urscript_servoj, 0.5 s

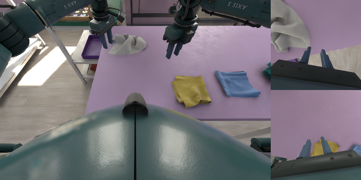R joints 95 37 -92 95 -86 91 27, 489 -161 932, 1 0 -100, 50 -87 0, 34. L joints 88 21 -83 64 -97 93 -76, 588 135 915, 3 1 -100, -88 48 -2, 34. Torso joints 337. Base. Head 0 57. Camera 99 0 1251, 54 0 -84, 0 -100 0
servoj([1.6599, 0.6539, -1.6028, 1.6497, -1.5061, 1.5822, 0.4725]) # right
rq_move(177) # right
servoj([1.5272, 0.3610, -1.4479, 1.1088, -1.6878, 1.6316, -1.3263]) # left
rq_move(177) # left
set_torso([0.337])
set_base([0.000, 0.000, 0.0000])
set_head([-0.0010, 0.9995])

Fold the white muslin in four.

servoj([1.5035, 0.1420, -1.4576, 0.5916, -1.6937, 1.5762, -1.4230]) # left
